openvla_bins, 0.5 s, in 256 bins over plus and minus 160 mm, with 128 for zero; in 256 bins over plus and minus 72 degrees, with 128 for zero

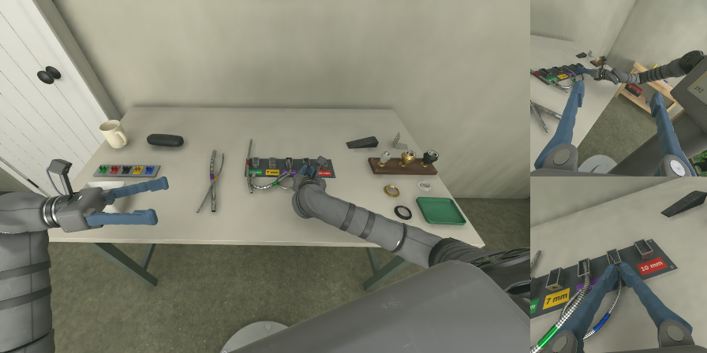R 162 -24 814, 16 -37 92, 98 19 -9, 5. L -236 48 470, 97 -13 20, 24 44 -87, 124. Camera 624, 0 -66 -75

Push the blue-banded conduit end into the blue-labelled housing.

128 128 127 128 128 128 42 128 128 128 128 128 128 255
